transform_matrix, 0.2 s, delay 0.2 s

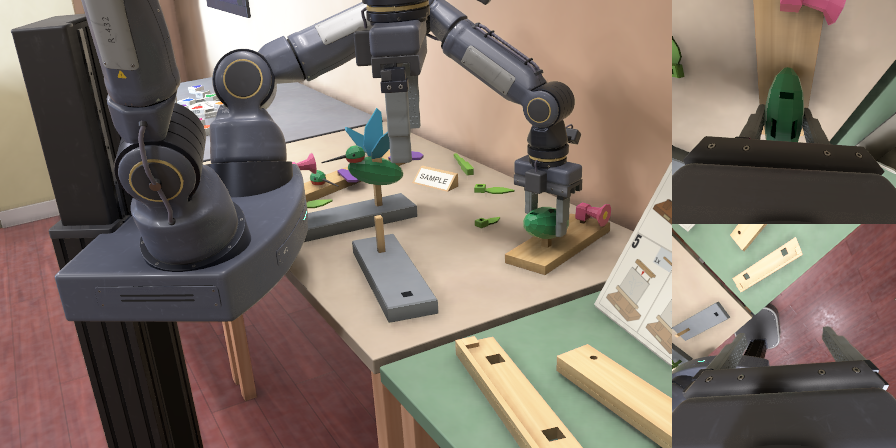R 406 -331 400, 0 0 -100, 0 -100 0, 110. L 593 183 61, -1 0 -100, 78 -63 -1, 50. Base. Camera 490 -1111 633, -20 90 -39, 98 17 -10
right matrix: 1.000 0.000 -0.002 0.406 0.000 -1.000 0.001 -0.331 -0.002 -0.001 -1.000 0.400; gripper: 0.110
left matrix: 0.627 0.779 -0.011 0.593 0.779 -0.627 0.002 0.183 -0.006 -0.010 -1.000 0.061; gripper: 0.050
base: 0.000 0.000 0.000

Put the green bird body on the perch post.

right matrix: 1.000 0.000 -0.001 0.406 0.000 -1.000 0.001 -0.331 -0.001 -0.001 -1.000 0.400
left matrix: 0.614 0.789 -0.011 0.589 0.789 -0.614 0.001 0.183 -0.006 -0.009 -1.000 0.103; gripper: 0.040
